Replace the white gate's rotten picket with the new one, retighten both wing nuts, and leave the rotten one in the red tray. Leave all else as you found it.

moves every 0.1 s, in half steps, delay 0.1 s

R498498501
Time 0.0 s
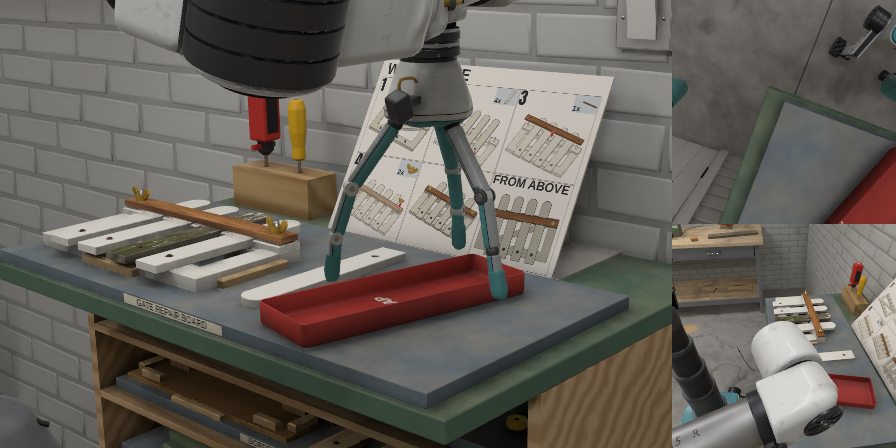C515 R522583512500600500440500580175t500404700i583548700m417548700e488513430

B499504500
B498515500
B496529500
R489492509 B493543500
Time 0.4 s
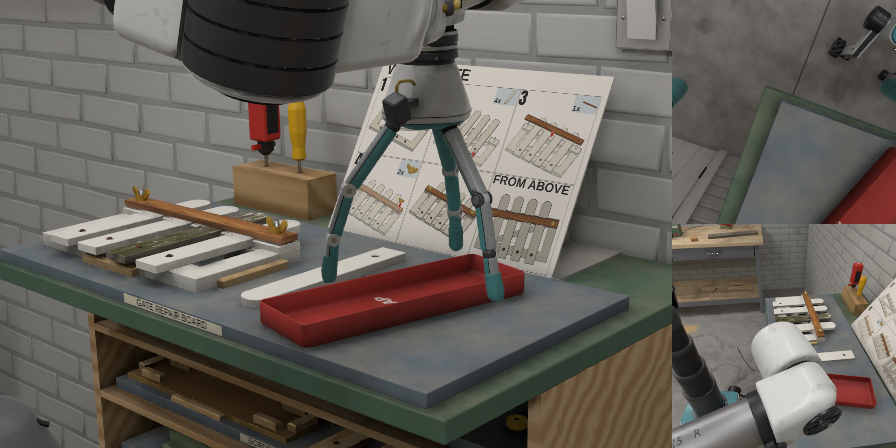C515 R519584515499600501441499580175t500404700i583548700m417548700e484513435

B491553500
B490559500
B490561500
B491558500
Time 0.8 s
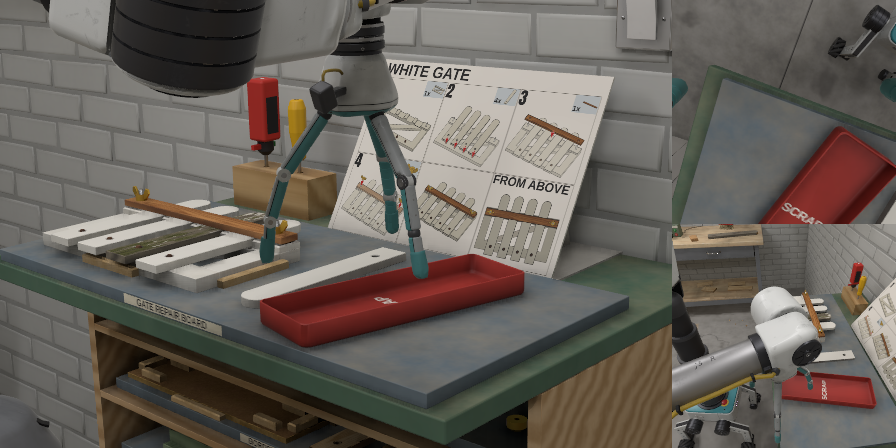C515 R499582534500600500440500580175t500404700i583548700m417548700e467513452

B492551500
B493542500
B495530500
R505502489 B497515500
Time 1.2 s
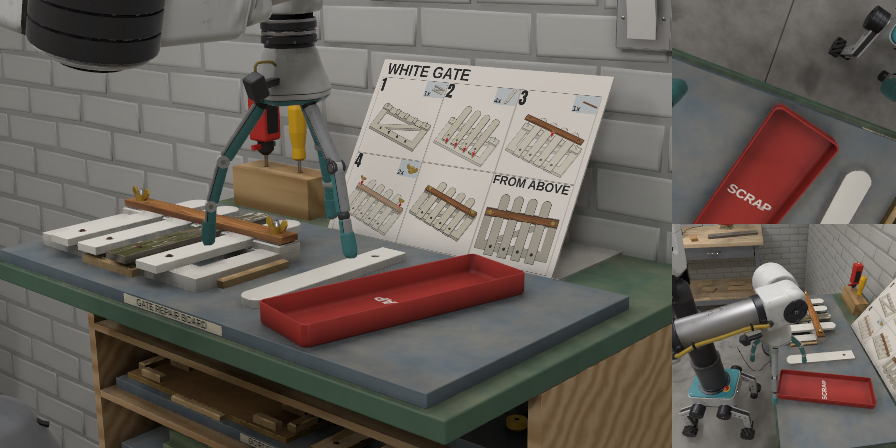C515 R486582548500600500440500580175t500404700i583548700m417548700e453513464

hold
hold
hold
hold
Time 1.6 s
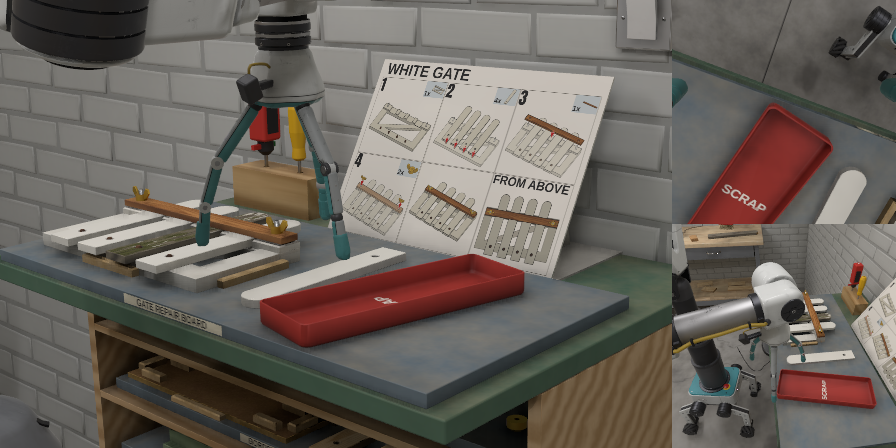C515 R487583546500600500440500580175t500404700i583548700m417548700e452512464

hold
hold
hold
hold
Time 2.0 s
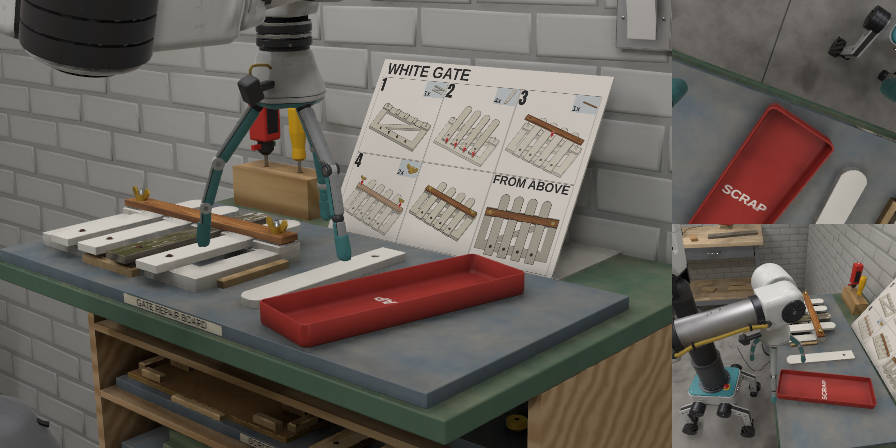C515 R486583547500600500440500580175t500404700i583548700m417548700e452513465

hold
hold
R485500529500480500500t500503500i497499500m503499500
R471502560500456500500t500509500i492496500m508496500
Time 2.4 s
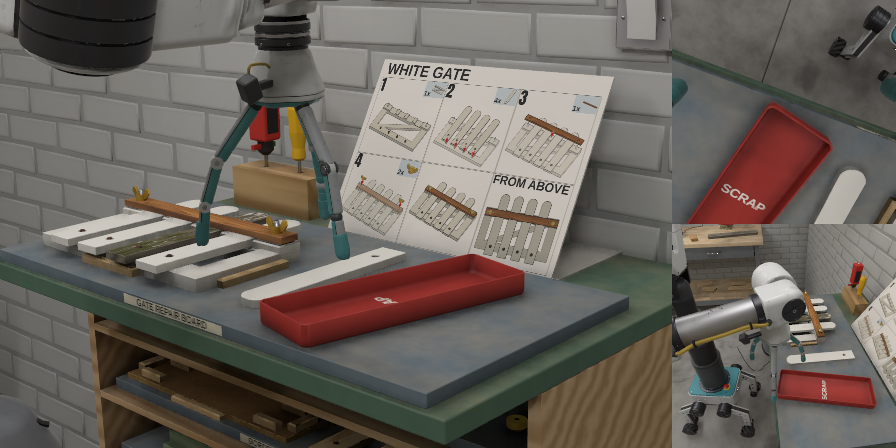C515 R486583548500600500439500579175t500405700i582548700m418548700e453513465

R453506599500430500500t500512500i490494500m510494500
R444508621500414500500t500511500i491494500m509494500
R435508637501402498500t500507500i496497500m504497500
R430508646501394498500t500509501i488493502m512493502
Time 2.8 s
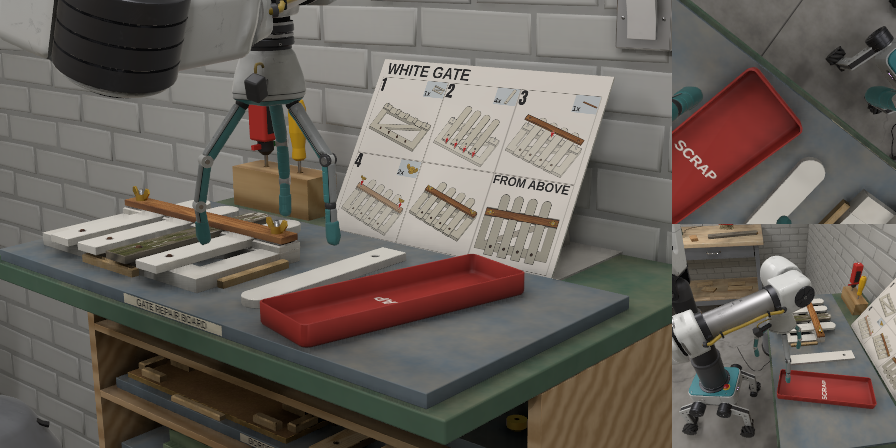C515 R478585564499600500412499548149t500419700i571540700m429540700e457520479

R428508652501390498500t500501500i499500500m501500500
R428510654500388500500t500502499i498499499m502499499
R427510655500388500500t500512501i487493501m513493501
R428510654500388500500t500501500i501500499m499500499
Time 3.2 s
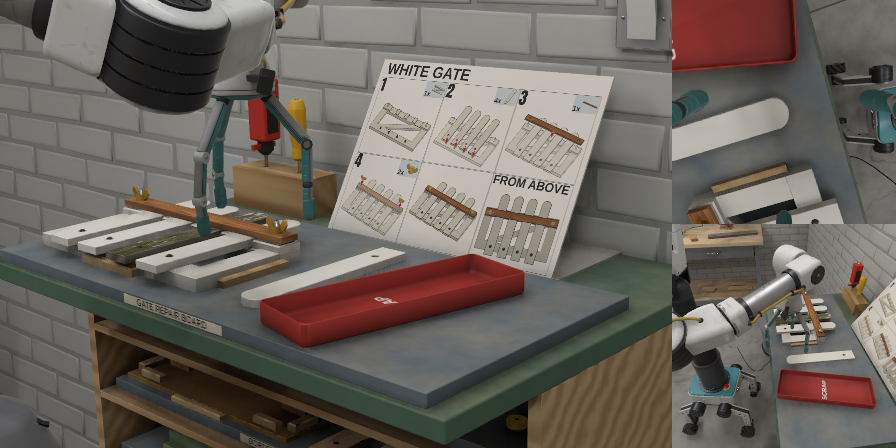C515 R468587588499600500401499489132t500427700i562536700m438536700e462526501

R428510654502388499500i504502499m496502499
R428510654502388499500
R428510654502388499500
R428510654502388501500
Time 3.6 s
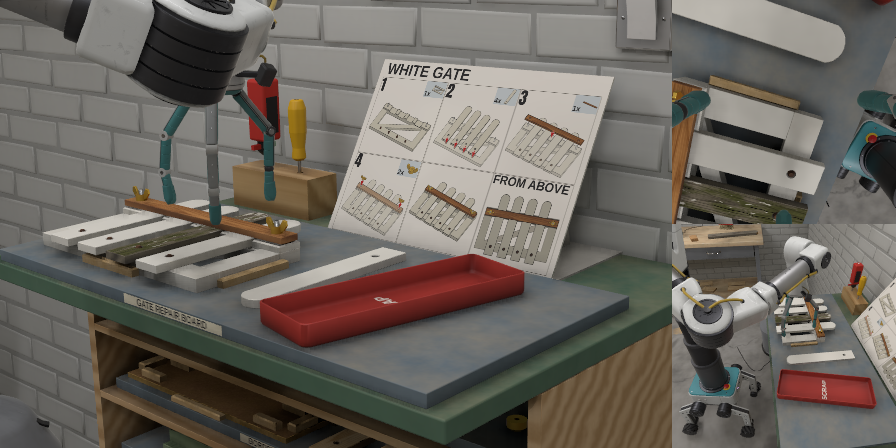C515 R457589613500600500425499434140t500424700i566538700m434538700e462527525

R428508654502388501500
R428508654502388499500
R428510654502388499500
R428510652502388499500
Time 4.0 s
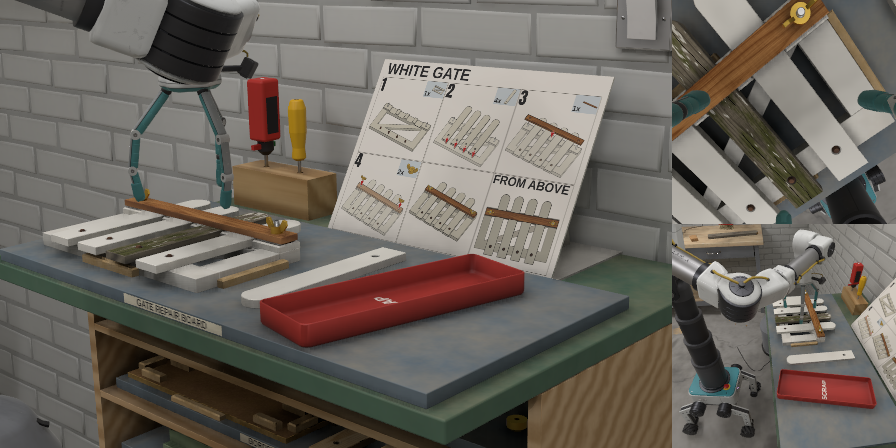C515 R446591637499600500477499403140t500424700i566538699m434538700e458525549

R429510650502390499500
R431510644502394499500
R436510633502400499500
R442508620502410499500
